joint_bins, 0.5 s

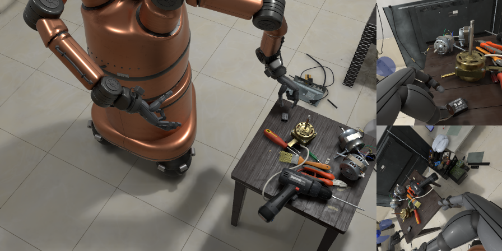R joints -16 85 37 72 -5 37 39, 318 343 349, -85 49 -21, 47 49 -74, 81, tips 12 -11 103, 20 89 104, 5 89 105, -8 34 55. L joints 109 78 -14 87 -46 -68 68, -97 594 54, 60 19 -78, 30 -95 0, 14, tips 14 -20 103, 14 -58 105, 5 -36 58, -8 -34 52. Torso joints 7. Camera 1039 821 1460, -50 -30 -81, -48 88 -2

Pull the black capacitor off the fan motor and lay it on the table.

128 128 128 128 128 128 128 255 128 128 128 128 128 128 128 128 128 128 128 128 130 108 123 149 120 122 130 188 127 148 128 128 107 128 128 128 131 128 128 130 128
